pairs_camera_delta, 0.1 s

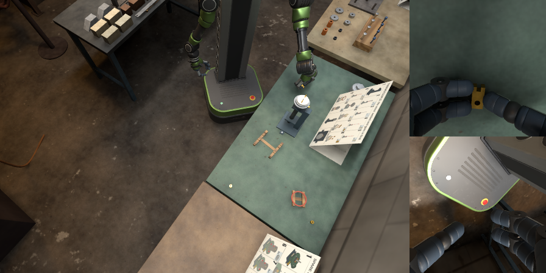R 10 -461 1726, 54 20 82, 42 -91 -4, 29, tips 0 -24 145, 12 23 147, -12 23 146. L 615 -317 1543, 2 40 92, 92 -36 13, 9, tips 0 14 129, 12 -13 131, -12 -13 131. Base. Camera 2042, -2 -40 -92

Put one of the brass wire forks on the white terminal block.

R: position x=+0 y=+0 z=+0 rotation rx=+0.0 ry=-0.1 rz=+0.0 grip=-1 index index_x=+0 index_y=+0 index_z=+0 middle middle_x=+0 middle_y=+0 middle_z=+0 | L: position x=+0 y=+0 z=+0 grip=-5 thumb thumb_x=+0 thumb_y=-3 thumb_z=-1 index index_x=+0 index_y=+3 index_z=-1 middle middle_x=+0 middle_y=+3 middle_z=-1 | base forward=+0 left=+0 turn_left=+0.0
